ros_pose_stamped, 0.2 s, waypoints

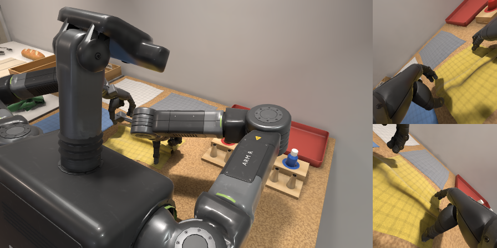R 439 102 818, 10 1 -99, 99 10 10, 96, tips 15 -12 123, 24 106 124, 6 106 126, -10 40 66, -21 39 60. L 445 293 872, 0 0 -100, -99 11 0, 52, tips 15 -13 125, 23 -80 125, 6 -80 125, -10 -40 66, -21 -39 60. Base. Camera -100 -305 1380, 71 43 -56, 54 -84 3
right_pose: {position: {x: 0.4393, y: 0.1015, z: 0.8180}, orientation: {x: 0.670, y: 0.740, z: 0.039, w: 0.033}}
right_gripper: {position: 0.0960}
right_thumb: {thumb_x: 0.0147, thumb_y: -0.0122, thumb_z: 0.1230}
right_index: {index_x: 0.0239, index_y: 0.1059, index_z: 0.1242}
right_middle: {middle_x: 0.0065, middle_y: 0.1064, middle_z: 0.1255}
right_ring: {ring_x: -0.0095, ring_y: 0.0398, ring_z: 0.0661}
right_little: {little_x: -0.0208, little_y: 0.0393, little_z: 0.0597}
left_pose: {position: {x: 0.4448, y: 0.2935, z: 0.8724}, orientation: {x: -0.666, y: 0.746, z: 0.000, w: 0.001}}
left_gripper: {position: 0.0520}
left_thumb: {thumb_x: 0.0154, thumb_y: -0.0129, thumb_z: 0.1247}
left_index: {index_x: 0.0235, index_y: -0.0799, index_z: 0.1252}
left_middle: {middle_x: 0.0063, middle_y: -0.0799, middle_z: 0.1251}
left_ring: {ring_x: -0.0097, ring_y: -0.0400, ring_z: 0.0664}
left_little: {little_x: -0.0212, little_y: -0.0392, little_z: 0.0600}
base: {forward: 0.0000, left: 0.0000, turn_left: 0.000}

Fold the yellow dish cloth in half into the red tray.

right_pose: {position: {x: 0.4315, y: 0.1014, z: 0.8149}, orientation: {x: 0.670, y: 0.741, z: 0.038, w: 0.033}}
right_thumb: {thumb_x: 0.0147, thumb_y: -0.0126, thumb_z: 0.1235}
right_index: {index_x: 0.0238, index_y: 0.1061, index_z: 0.1245}
right_middle: {middle_x: 0.0064, middle_y: 0.1066, middle_z: 0.1255}
right_ring: {ring_x: -0.0096, ring_y: 0.0398, ring_z: 0.0661}
right_little: {little_x: -0.0206, little_y: 0.0393, little_z: 0.0597}
left_pose: {position: {x: 0.4445, y: 0.2936, z: 0.8725}, orientation: {x: -0.666, y: 0.746, z: 0.000, w: 0.001}}
left_thumb: {thumb_x: 0.0153, thumb_y: -0.0132, thumb_z: 0.1247}
left_index: {index_x: 0.0239, index_y: -0.0808, index_z: 0.1256}
left_middle: {middle_x: 0.0064, middle_y: -0.0800, middle_z: 0.1251}
left_ring: {ring_x: -0.0098, ring_y: -0.0407, ring_z: 0.0661}
left_little: {little_x: -0.0210, little_y: -0.0392, little_z: 0.0600}
